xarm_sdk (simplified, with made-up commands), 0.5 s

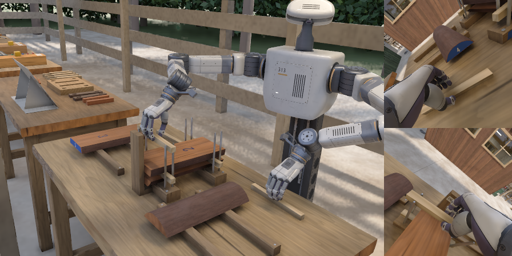R 669 -254 207, 11 3 -99, 98 -17 11, 15, tips 15 31 124, 20 62 125, 4 61 124, -12 60 121, -28 59 109. L 459 138 39, 4 -6 -100, -96 29 -6, 27, tips 15 -26 124, 21 -68 125, 4 -68 126, -12 -68 121, -28 -71 109. Base. Camera 1499 583 688, -73 -59 -35, -64 77 3
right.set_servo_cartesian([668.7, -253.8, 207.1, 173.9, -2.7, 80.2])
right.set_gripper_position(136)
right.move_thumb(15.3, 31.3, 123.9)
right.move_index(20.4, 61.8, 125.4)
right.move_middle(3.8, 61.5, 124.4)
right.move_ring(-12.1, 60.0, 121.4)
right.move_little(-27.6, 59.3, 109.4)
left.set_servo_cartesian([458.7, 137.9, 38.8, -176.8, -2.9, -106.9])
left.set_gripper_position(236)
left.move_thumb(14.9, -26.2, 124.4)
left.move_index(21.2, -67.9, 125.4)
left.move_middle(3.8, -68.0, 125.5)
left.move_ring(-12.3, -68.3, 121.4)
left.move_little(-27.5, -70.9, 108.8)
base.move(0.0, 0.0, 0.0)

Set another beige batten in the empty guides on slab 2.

right.set_servo_cartesian([668.7, -253.6, 140.4, 173.9, -2.7, 80.3])
right.set_gripper_position(3)
right.move_thumb(13.7, 46.2, 119.0)
right.move_index(20.8, 52.8, 122.2)
right.move_middle(4.0, 59.4, 123.1)
right.move_ring(-12.4, 56.5, 120.0)
right.move_little(-27.5, 59.1, 109.4)
left.set_servo_cartesian([457.9, 138.3, 18.5, -176.8, -2.9, -106.8])
left.set_gripper_position(237)
left.move_thumb(15.5, -26.0, 124.7)
left.move_index(20.6, -68.6, 125.2)
left.move_middle(3.8, -67.7, 125.9)
left.move_ring(-12.2, -68.7, 122.0)
left.move_little(-27.5, -70.8, 108.8)
base.move(0.0, -0.1, 0.0)
